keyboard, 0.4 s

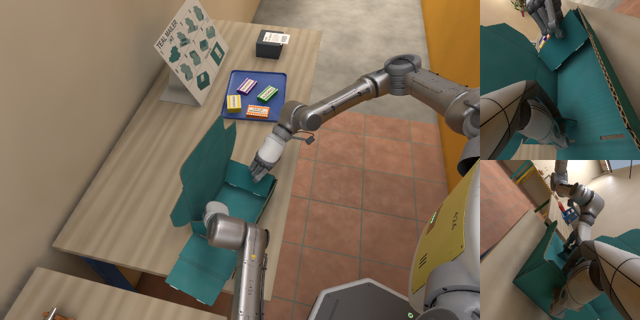R 31 897 642, -42 90 -9, -42 -28 -87, 8, tips 17 34 122, 18 71 123, 7 47 76, -11 44 68. L -112 923 474, -36 93 1, -2 1 -100, 0, tips 19 -44 121, 20 -58 122, 7 -49 65, -11 -46 61. Base. Camera 957, -2 78 62, 100 3 0

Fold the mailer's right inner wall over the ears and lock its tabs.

R> f15 s1 i1 x8 middle 0 0 -1 ring 0 0 -1
